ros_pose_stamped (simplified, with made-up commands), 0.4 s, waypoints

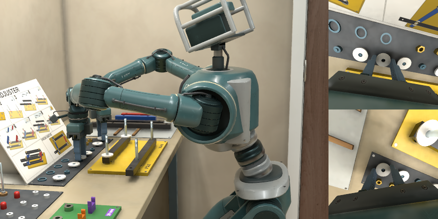R 505 -194 28, 0 1 -100, -61 79 1, 38. L 501 53 28, 0 0 -100, 1 -100 0, 39. Base. Camera -96 1515 516, 19 -96 -21, -98 -19 -2
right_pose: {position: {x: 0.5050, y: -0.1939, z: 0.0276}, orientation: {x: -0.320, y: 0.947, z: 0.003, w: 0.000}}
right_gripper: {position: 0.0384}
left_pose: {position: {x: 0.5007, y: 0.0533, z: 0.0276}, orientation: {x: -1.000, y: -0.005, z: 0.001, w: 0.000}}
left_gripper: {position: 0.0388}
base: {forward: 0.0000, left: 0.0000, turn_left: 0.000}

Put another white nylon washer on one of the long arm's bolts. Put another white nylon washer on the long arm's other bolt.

right_pose: {position: {x: 0.4306, y: -0.1718, z: 0.1275}, orientation: {x: -0.257, y: 0.966, z: 0.000, w: 0.000}}
right_gripper: {position: 0.0273}
left_pose: {position: {x: 0.4254, y: 0.0740, z: 0.1253}, orientation: {x: -1.000, y: -0.005, z: 0.001, w: 0.000}}
left_gripper: {position: 0.0278}
base: {forward: -0.0003, left: 0.0000, turn_left: 0.000}
